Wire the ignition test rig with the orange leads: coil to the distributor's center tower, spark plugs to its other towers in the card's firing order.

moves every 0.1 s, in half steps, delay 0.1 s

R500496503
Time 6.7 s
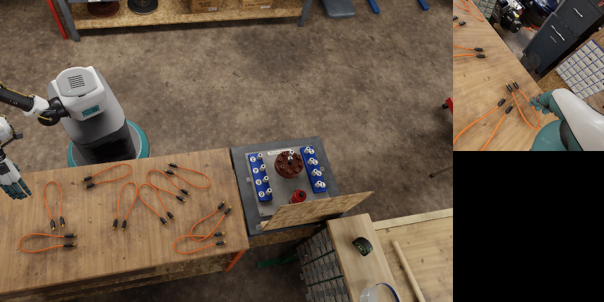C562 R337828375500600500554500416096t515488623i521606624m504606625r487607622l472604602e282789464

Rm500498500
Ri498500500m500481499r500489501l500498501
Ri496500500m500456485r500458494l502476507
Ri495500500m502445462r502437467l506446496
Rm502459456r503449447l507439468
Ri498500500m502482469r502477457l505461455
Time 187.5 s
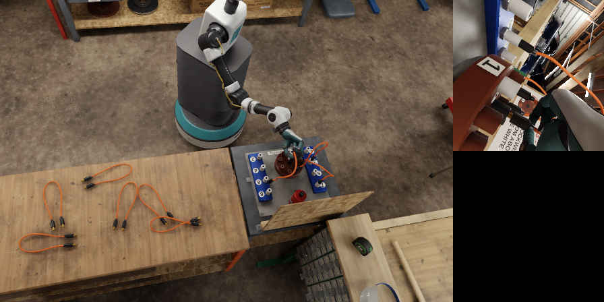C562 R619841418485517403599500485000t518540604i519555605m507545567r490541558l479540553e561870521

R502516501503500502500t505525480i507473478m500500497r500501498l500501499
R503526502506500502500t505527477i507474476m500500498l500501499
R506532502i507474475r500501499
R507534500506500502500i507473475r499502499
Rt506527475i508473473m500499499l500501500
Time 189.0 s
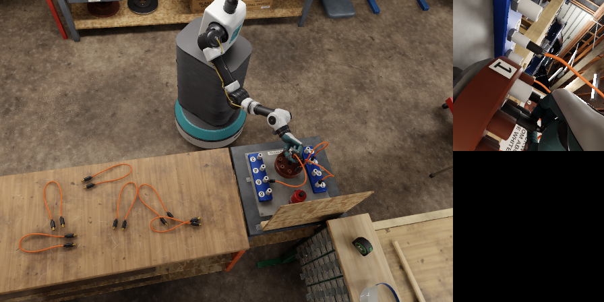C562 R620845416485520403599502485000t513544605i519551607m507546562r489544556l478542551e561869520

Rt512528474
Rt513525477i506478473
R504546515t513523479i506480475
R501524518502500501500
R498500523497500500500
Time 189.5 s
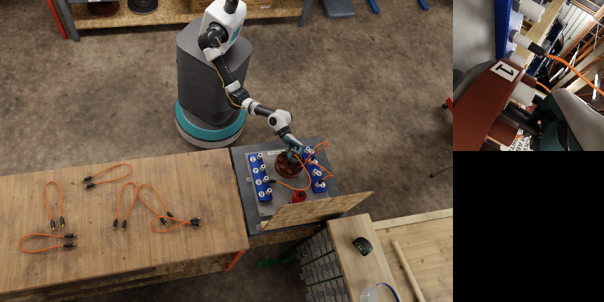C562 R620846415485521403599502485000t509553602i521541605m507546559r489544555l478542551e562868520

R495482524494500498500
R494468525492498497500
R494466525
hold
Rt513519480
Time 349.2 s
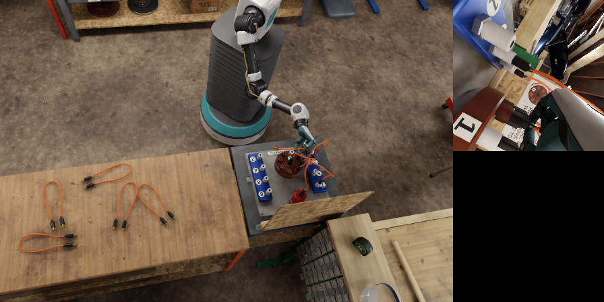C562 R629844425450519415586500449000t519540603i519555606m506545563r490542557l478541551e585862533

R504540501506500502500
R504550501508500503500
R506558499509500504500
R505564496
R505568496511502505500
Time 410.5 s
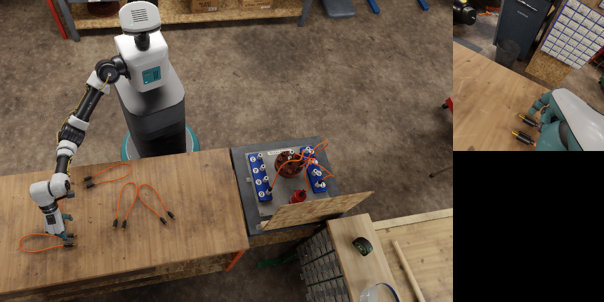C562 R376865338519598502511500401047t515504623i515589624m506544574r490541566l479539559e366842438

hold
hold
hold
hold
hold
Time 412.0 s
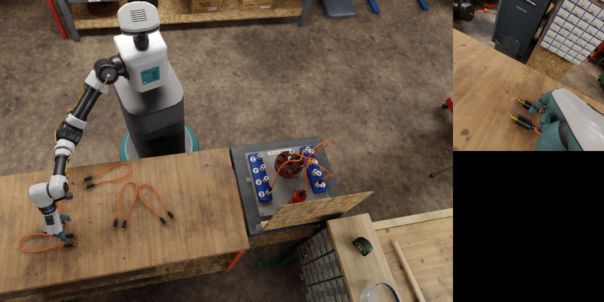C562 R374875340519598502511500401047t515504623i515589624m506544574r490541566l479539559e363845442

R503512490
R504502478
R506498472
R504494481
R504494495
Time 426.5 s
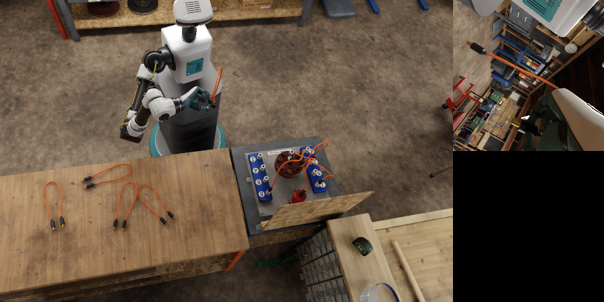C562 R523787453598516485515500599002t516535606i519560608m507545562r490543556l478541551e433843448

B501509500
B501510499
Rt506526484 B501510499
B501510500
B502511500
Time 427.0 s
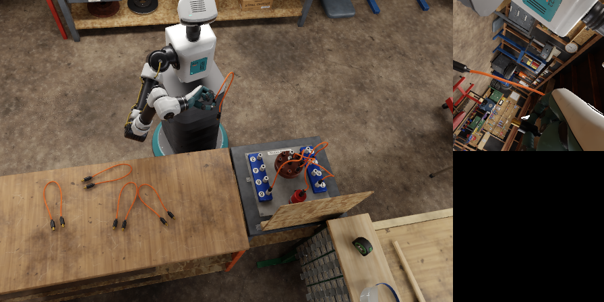C562 R527787455598516485515500599002t517535606i519560608m507545562r490543556l478541551e438843450

B502511500
B502511500
B501510500
B501510500
B501510500
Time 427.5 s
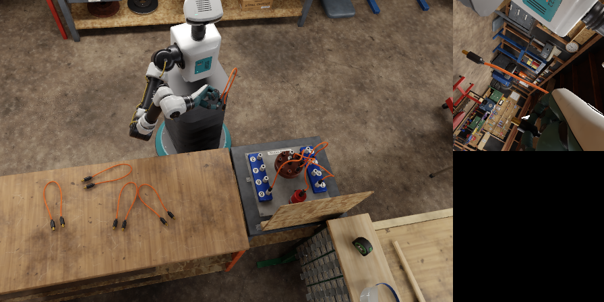C562 R533787456598516485515500599002t518535606i519560608m507545562r490543556l478541551e443843451

B501510500
B501510499
B502509500
B502508500
B501507500
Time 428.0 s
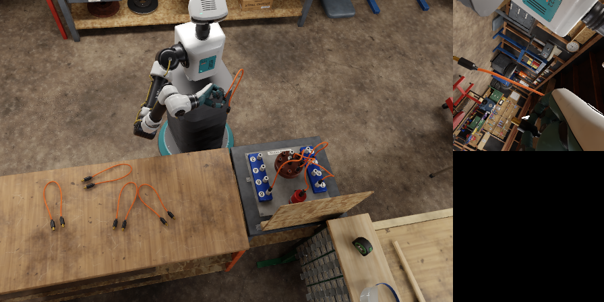C562 R538787458598516485515500599002t518535606i519560608m507545562r490543556l478541551e449843453

B501507500
B501506500
B500505500
B500504500
B500503500
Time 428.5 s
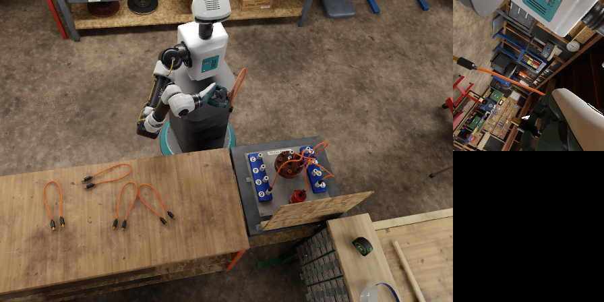C562 R541787459598516485515500599002t518535606i519560608m507545562r490543556l478541551e452843454

B501502500
hold
hold
hold
B500501500
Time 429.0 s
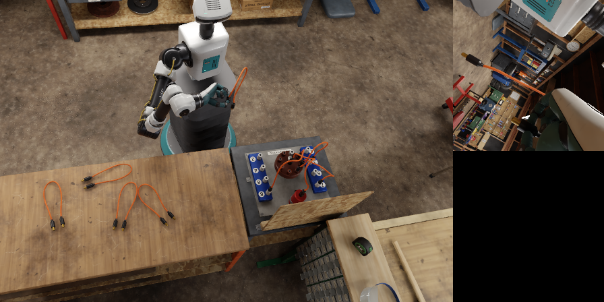C562 R541787459598516485515500599002t518535606i519560608m507545562r490543556l478541551e452843454

hold
B500502499
hold
B500502500
B500503501
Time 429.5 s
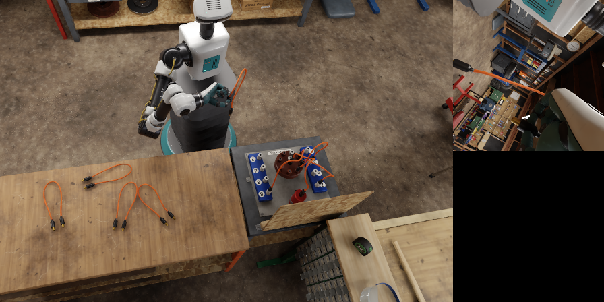C562 R542787460598516485515500599002t518535606i519560608m507545562r490543556l478541551e453843455

B500504500
B501503500
B501503500
B501504500
B500504500
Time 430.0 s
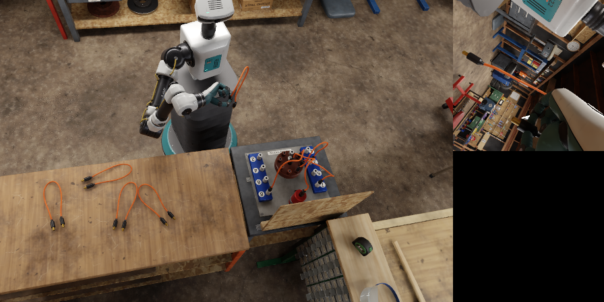C562 R544787460598516485515500599002t518535606i519560608m507545562r490543556l478541551e455843455

B500504500
B501505500
B501505499
B501505500
B500505500
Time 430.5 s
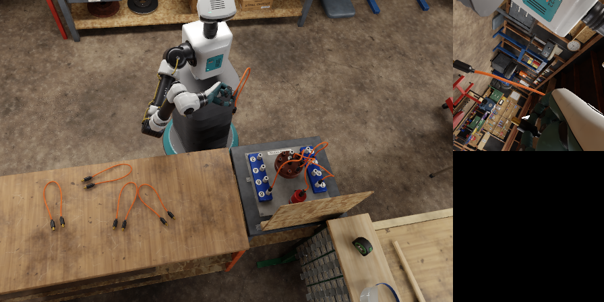C562 R546787461598516485515500599002t518535606i519560608m507545562r490543556l478541551e457843456

B501505500
Ri508469468 B501505500
B501505500
B500506500
B501506500
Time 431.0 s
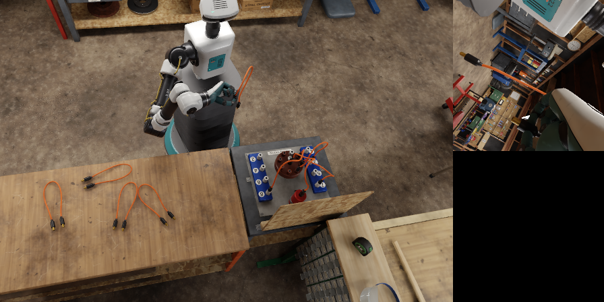C562 R549787462598516485515500599002t518535606i519560607m507545562r490543556l478541551e459843457

B501506500
B501505500
B500505500
B501505500
B501505499
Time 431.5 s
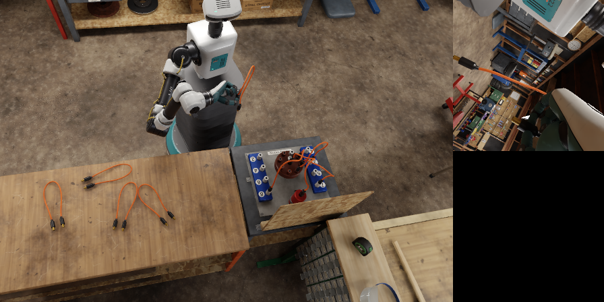C562 R552787463598516485515500599002t519535605i519560607m507545562r490543556l478541551e463843458

Rt503525485i508469469 B501505499
B500505500
B500505500
B501505500
B501505500
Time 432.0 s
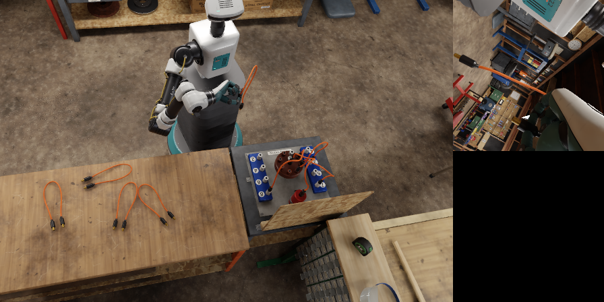C562 R554787464598516485516500599002t518535605i519560607m507545562r490543556l478541551e465843459

B501504500
B500504500
B500504500
B500504500
B501503500
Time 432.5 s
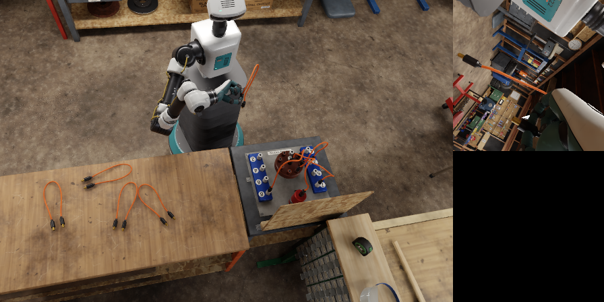C562 R556787464598516485516500599002t518535605i519560607m507545562r490543556l478541551e467843460

B501502500
B500502500
B500502500
B500502500
hold
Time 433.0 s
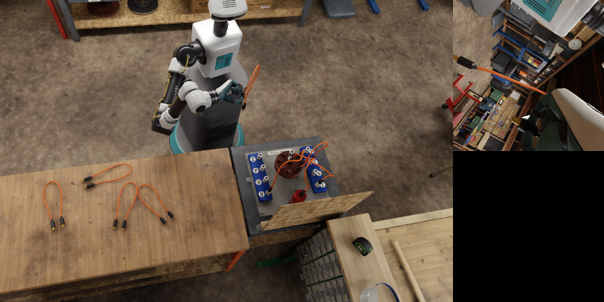C562 R557787465598516485516500599002t518535605i519560607m507545562r490543556l478541551e468843460

B500501500
hold
B500501500
B501507500
B503519500
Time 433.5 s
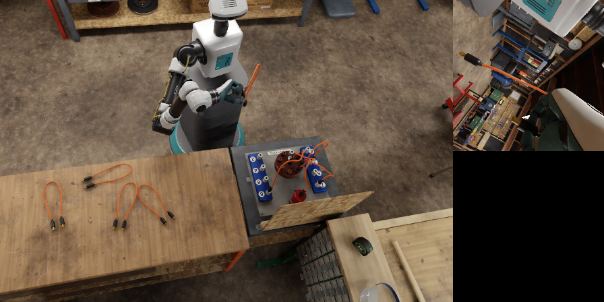C562 R558787465598516485516500599002t518535605i519560607m507545562r490543556l478541551e469843460

B505534499
B507547499
B508556499
B508558499
B507553499
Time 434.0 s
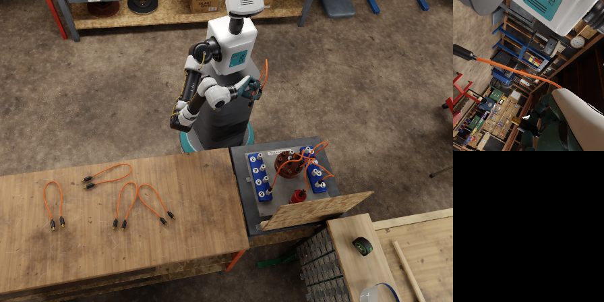C562 R580787472597516484516500599002t518535605i519560607m507545562r490543556l478541551e490844466

B506545499
B504532499
B502517500
hold
hold
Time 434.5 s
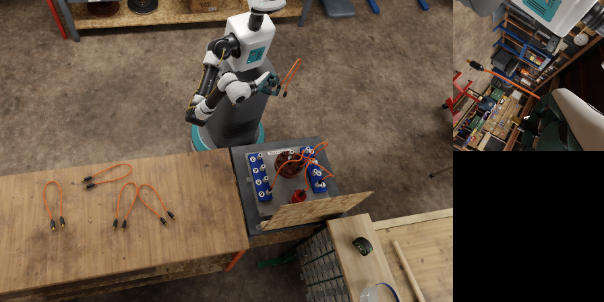C562 R597787478597516484516500599002t518535605i519560607m507545562r490543556l478541551e506842473

hold
hold
hold
hold
hold
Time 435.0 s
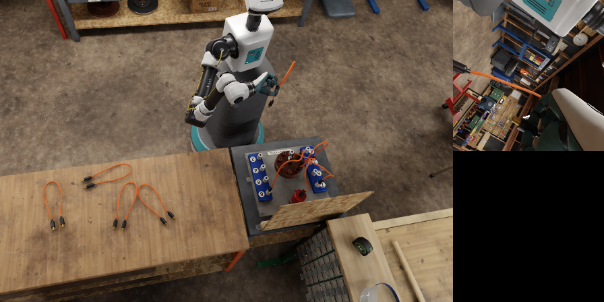C562 R596787477597516484516500599002t518535605i519560607m507545562r490543556l478541551e507843473

hold
hold
hold
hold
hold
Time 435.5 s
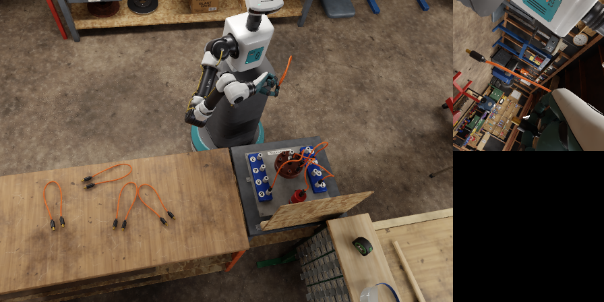C562 R596787477597516484516500599002t518535605i519560607m507545562r490543556l478541551e507843473

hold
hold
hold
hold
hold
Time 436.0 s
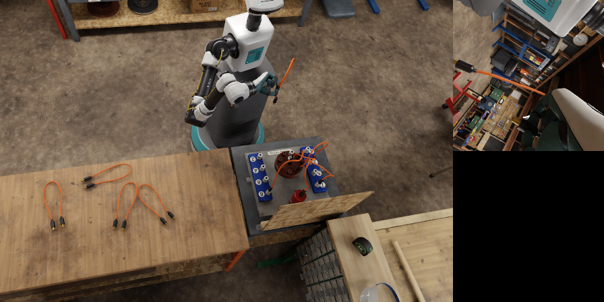C562 R596787477597516484516500599002t518535605i519560607m507545562r490543556l478541551e507843473

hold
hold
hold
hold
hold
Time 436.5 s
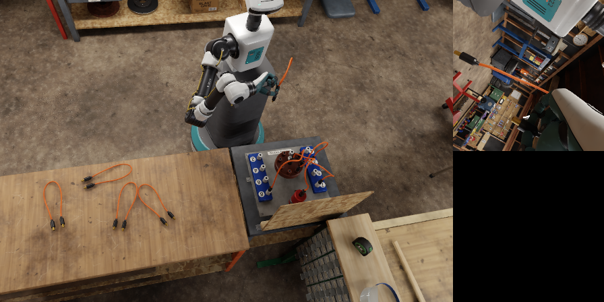C562 R596787477597516484516500599002t518535605i519560607m507545562r490543556l478541551e507843473

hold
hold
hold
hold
Rt502525486
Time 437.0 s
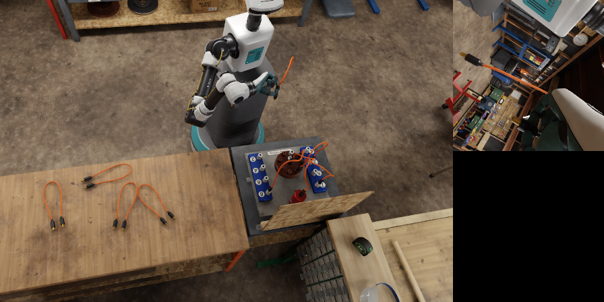C562 R596787477597516484516500599002t518535605i519560607m507545562r490543556l478541551e507843473

hold
hold
hold
hold
hold
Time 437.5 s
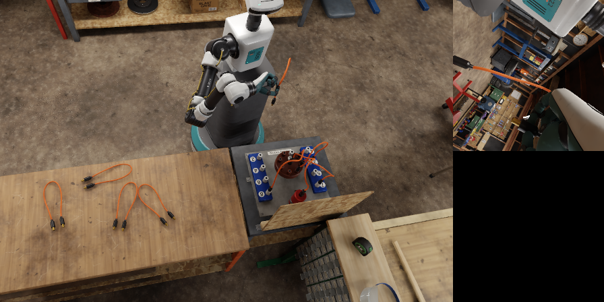C562 R596787477597516484516500599002t517535606i518560607m507545562r490543556l478541551e507843473

hold
hold
hold
hold
hold
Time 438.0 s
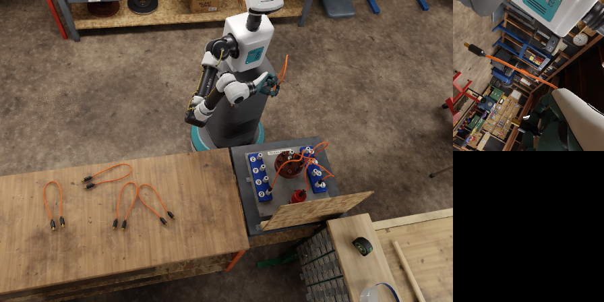C562 R596787477597516484516500599002t517535606i519560607m507545562r490543556l478541551e507843473

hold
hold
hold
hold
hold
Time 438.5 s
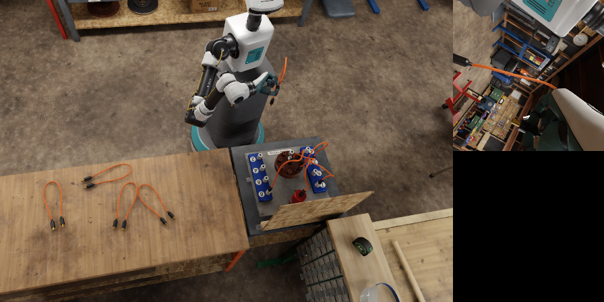C562 R596787477597516484516500599002t517535606i519560607m507545562r490543556l478541551e507843473

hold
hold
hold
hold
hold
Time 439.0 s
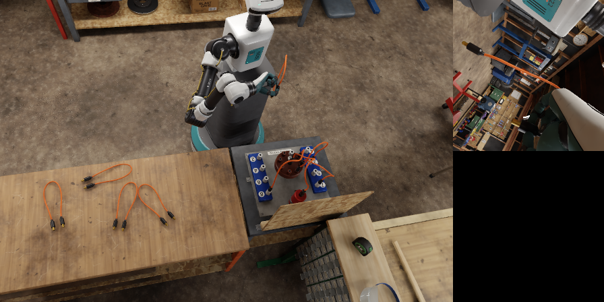C562 R596787477597516484516500599002t516535606i519560607m507545562r490543556l478541551e507843473

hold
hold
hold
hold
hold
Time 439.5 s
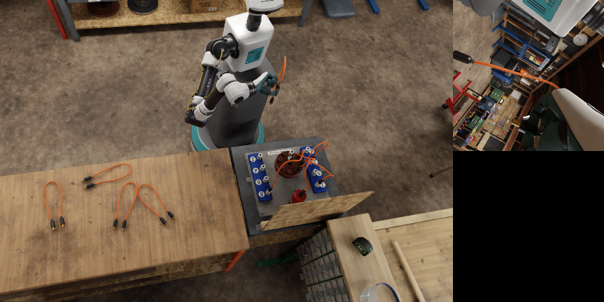C562 R596787477597516484516500599002t516535606i519560607m507545562r490543556l478541551e507843473

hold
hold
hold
Rt505526486
hold
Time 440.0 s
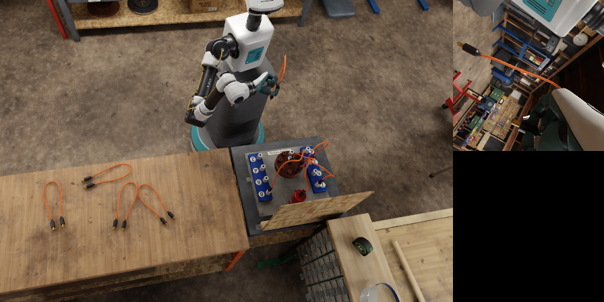C562 R596787477597516484516500599002t516535606i519560607m507545562r490543556l478541551e507843473

hold
hold
hold
hold
hold
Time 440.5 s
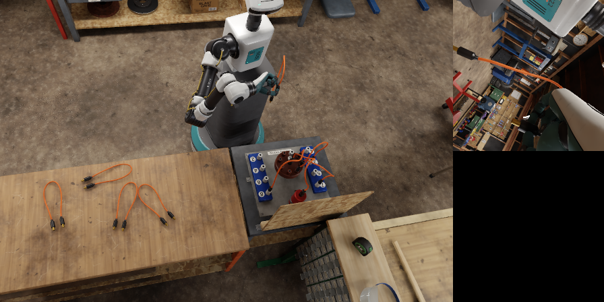C562 R596787477597516484516500599002t517536606i519560607m507545562r490543556l478541551e507843473

hold
hold
hold
hold
hold
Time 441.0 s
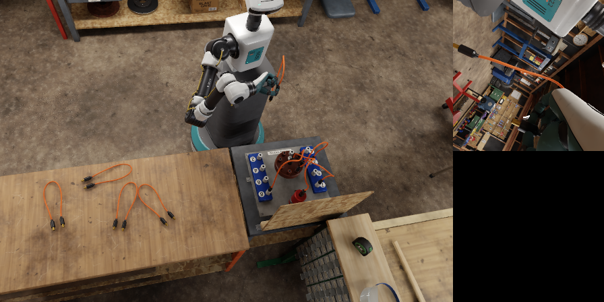C562 R596787477597516484516500599002t517536606i519560607m507545562r490543556l478541551e507843473

R508510493
R514524481502502501500
R519538467502504501500
R521544461502506501500t506525485
R522550459500506503500
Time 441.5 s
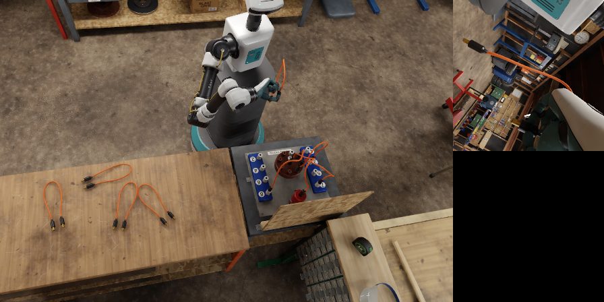C562 R598793472597516483518499598002t517536606i519560607m507545562r490543556l478541551e510847475

R522550459500506503500
R525550459502506501500
R523550458503506502500
R522550459502506504500
R522550459500506503500
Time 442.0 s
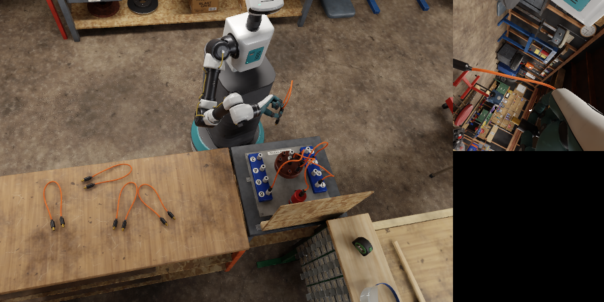C562 R604807460596518478522498597002t519535606i519560607m507545562r490543556l478541551e518857480

R522550459502506501500
R523550458502506501500
R522550459500504503500
R520552465500504503500
R514558478502504501500
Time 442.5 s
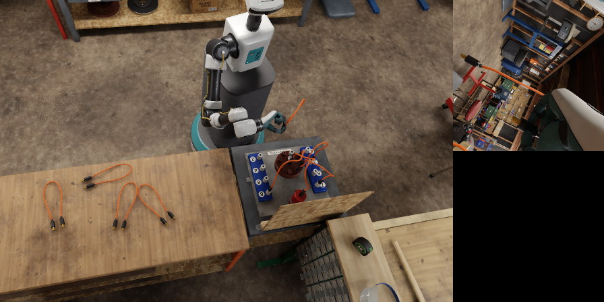C562 R609822448595520475526497596002t519535606i518560607m507545562r490543556l478541551e526862484

R507564490
R503568500
R502566501
R500556500
R499536494499502502500
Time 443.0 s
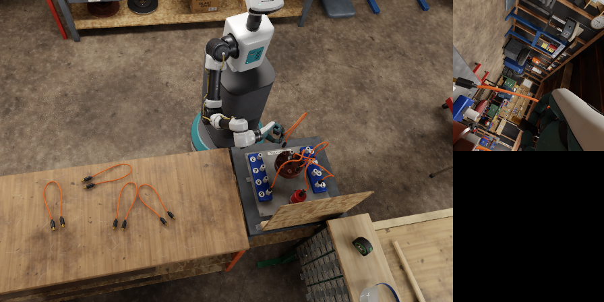C562 R611839446594520473528496596002t519536606i518560607m507545562r490543556l478541551e527869491

R499492474499504502500
R501450448499504502500
R509440423
R518458407500502500500
R529480400
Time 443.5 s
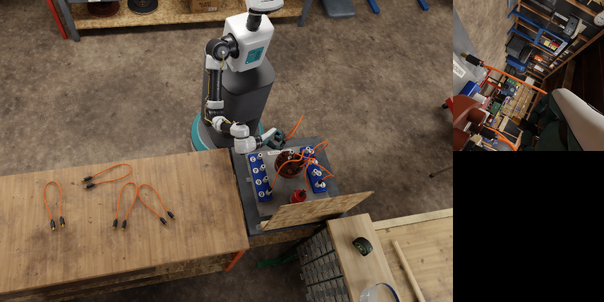C562 R612834433594521471530497595002t519536606i518560607m507545562r490543556l478541551e529864485

R533498400500500500500
R534512413500498500500
R529518427500498500500
R522526449t502525485
R513528472499500502500
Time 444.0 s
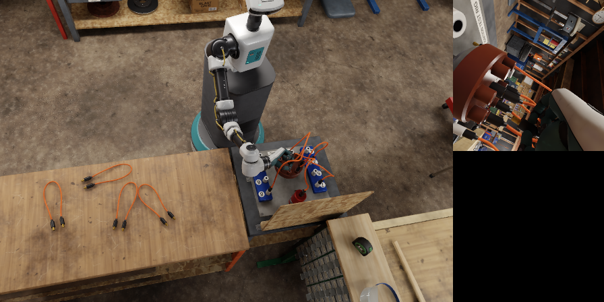C562 R619836410594520473528496596002t519536606i518560607m507545562r490543556l478541551e543845472

R507526490
R501520498
R500512503
hold
hold
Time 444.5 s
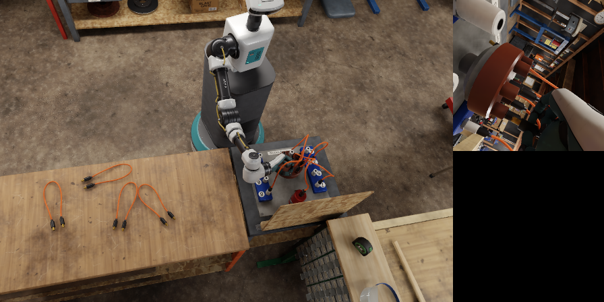C562 R620842407594521473528497596002t518536606i518560607m507545562r490543556l478541551e545841470

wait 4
R504500505503500500500
R505502506504500501500
R507506508504498501500
R504506508503498502500
R502508507
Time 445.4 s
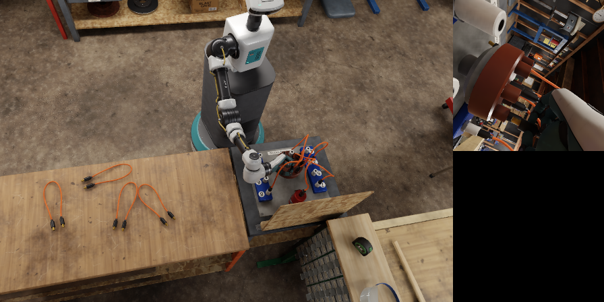C562 R621844407594522474528495596002t518536606i518560607m507545562r490543556l478541551e546841470

R501508506502500501500
R502508504
R500506503
R500506503
hold
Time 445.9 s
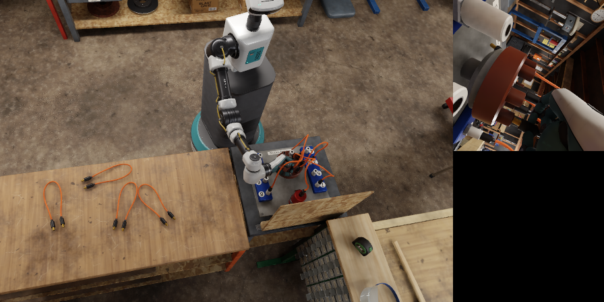C562 R621845408594522475527494596002t517536606i518560607m507545562r490543556l478541551e546841471

hold
hold
hold
R500512500502500501500
R500518497506500502500
R500522497
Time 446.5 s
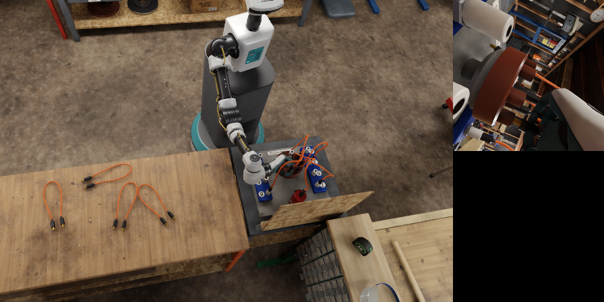C562 R621846408594523475527493596002t516536605i518561607m507545562r490543556l478541551e547840470

R500524497503502502500
Rt507526479i508467476
hold
hold
R500514500
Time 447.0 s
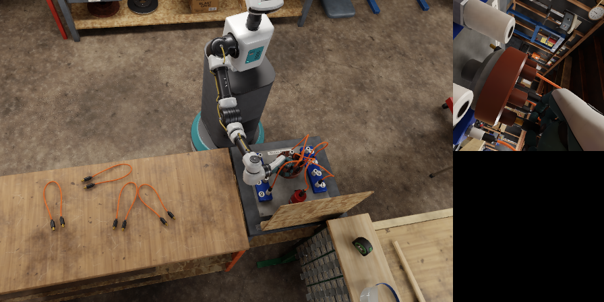C562 R621846407594523475528491596000t514539604i518563607m507545562r490543556l478541551e547838470

R500506500
R500496500
R499486502
R500480503
R499476504
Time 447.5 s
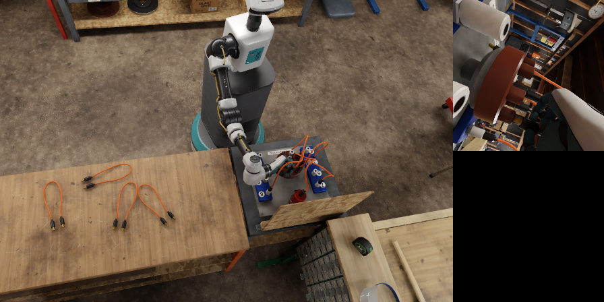C562 R621845407594525475528491596000t517538605i518563607m507545562r490543556l478541551e547839470

hold
hold
hold
hold
R502500504498500503500
R501502506494500505500
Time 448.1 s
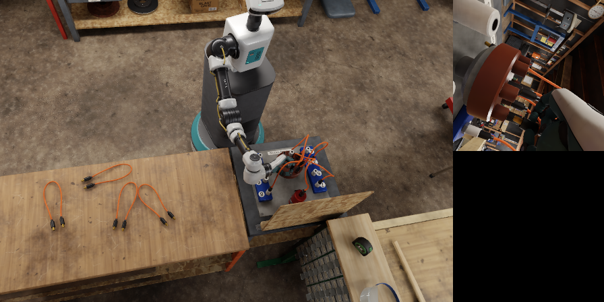C562 R621843407594525475528492596000t517538605i518563607m507545562r490543556l478541551e547839470

R501506508494498505500
R501508506496498505500
R502508504498500503500
R500508503
R499508504
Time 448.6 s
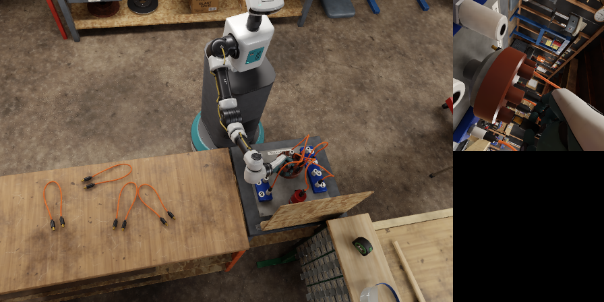C562 R621846407593527474528496596000t517538605i518563607m507545562r490543556l478541551e547839470

R499508504t504524480i508466475
R500508503
hold
hold
R502500501
R502494501
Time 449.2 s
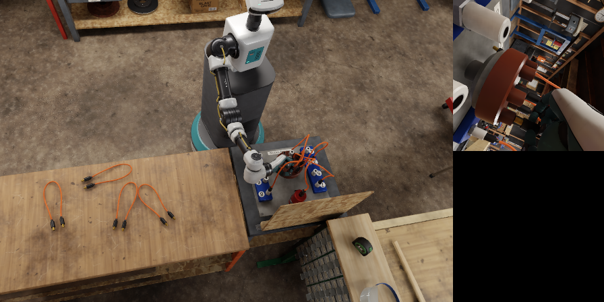C562 R621846407593527474528496596000t515539605i518563607m507545562r490543556l478541551e547839470

R500488503
R500484503
hold
hold
hold
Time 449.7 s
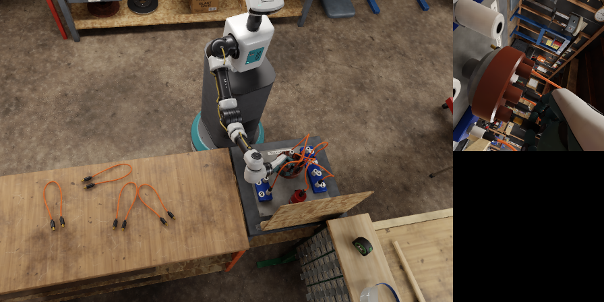C562 R621844407593527474528496596000t515538605i518563607m507545562r490543556l478541551e547839470

hold
R499498504502500501500
R498502503504500505500
R498506503
R500508503
R502510504
